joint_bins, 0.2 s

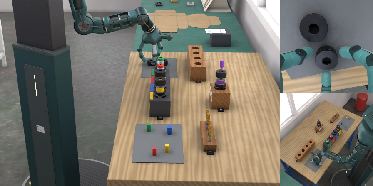R joints 48 4 98 22 -69 145, 360 -256 30, -1 0 -100, -97 26 1, 52, tips 0 -35 152, 30 17 152, -30 17 152. Torso joints 796. Base. Camera -1470 -1361 849, 76 49 -42, 54 -84 -1

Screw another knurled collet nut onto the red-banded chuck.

128 128 124 129 132 126 77 128 128 128 127 127 128 128 128 128 128 128 128 128
